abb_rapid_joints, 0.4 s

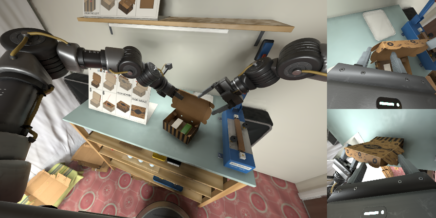R joints 116 45 -107 111 -45 24 14, 527 -153 181, 10 61 -79, -40 -70 -59, 90. L joints 109 21 -108 101 -34 -3 -58, 610 -18 162, 38 -61 -70, -80 -60 9, 54. Torso joints 736. Base. Camera 132 8 511, 72 7 -69, 10 -100 0
T_ROB_R: MoveAbsJ [115.7,45.1,-107.3,110.8,-44.8,23.7,14.0], vmax, fine, tool0;
T_ROB_R: g_MoveTo 89.9;
T_ROB_L: MoveAbsJ [109.5,21.1,-108.2,100.6,-33.6,-2.9,-57.5], vmax, fine, tool0;
T_ROB_L: g_MoveTo 54.1;
Set_torso [735.7];
Set_base [0.0,0.0,0.0];

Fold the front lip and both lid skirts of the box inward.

T_ROB_R: MoveAbsJ [116.0,44.7,-106.6,112.0,-45.3,21.4,17.7], vmax, fine, tool0;
T_ROB_R: g_MoveTo 83.8;
T_ROB_L: MoveAbsJ [111.2,20.4,-107.6,103.0,-36.1,-5.5,-53.2], vmax, fine, tool0;
T_ROB_L: g_MoveTo 53.9;
